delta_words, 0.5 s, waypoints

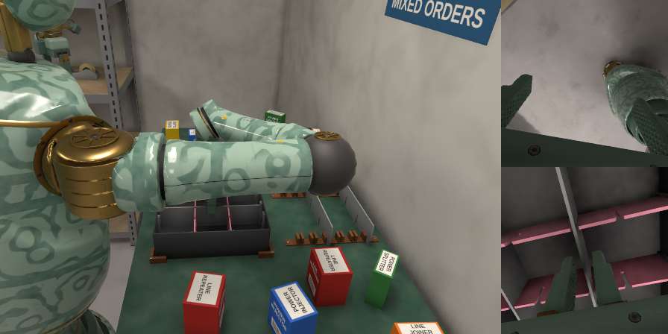R -67 494 679, 0 100 0, 12 0 -99, 19. L -554 326 1055, 0 100 0, 75 0 -66, 110. Base. Camera 558, 2 49 87, 100 -5 0

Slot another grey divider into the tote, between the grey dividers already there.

R right 71 up 64 away 16 ccw 24 L right 0
